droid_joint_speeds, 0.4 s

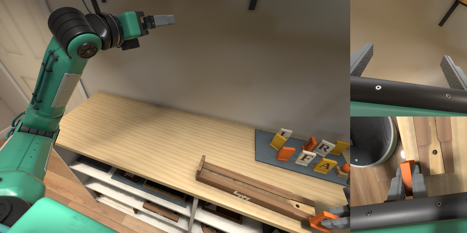R joints 69 81 -77 131 -84 70 -40, 404 -301 107, 1 35 -93, 100 -5 -1, 11. L joints 56 50 -15 131 48 -70 -127, 576 259 494, 93 -35 -7, -31 -89 32, 110. Torso joints 655. Base. Camera 132 30 594, 70 27 -66, 35 -94 0

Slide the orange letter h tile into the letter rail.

[0.09, -0.16, -0.10, -0.32, 0.05, -0.01, -0.16, 1.00, -0.01, 0.00, 0.01, 0.01, 0.00, 0.00, 0.00, 0.00, 0.003, 0.000, 0.000, 0.000]
